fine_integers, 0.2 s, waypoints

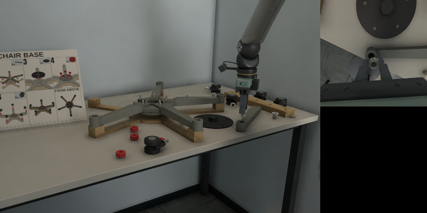R 430 -78 82, 0 -1 -100, 16 -99 1, 24. Camera 75 974 427, 54 -79 -30, -82 -57 1
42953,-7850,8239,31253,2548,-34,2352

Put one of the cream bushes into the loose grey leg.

43192,-7301,7339,31312,2892,27,16
